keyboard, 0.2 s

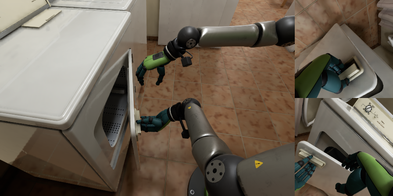R 7 446 471, -12 99 -2, -99 -12 -4, 49, tips 15 15 125, 21 79 125, 4 79 126, -12 80 122, -28 81 109. L -40 569 347, -100 -3 3, 3 -100 0, 12, tips 15 -34 123, 22 -61 125, 3 -60 127, -12 -65 123, -27 -60 109. Camera 1250, -1 76 65, 100 1 0

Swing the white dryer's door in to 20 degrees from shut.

R> a14 f20 s25 q5 j1 L> d35 w4 l1 x12 middle 1 1 -1 little 0 2 0
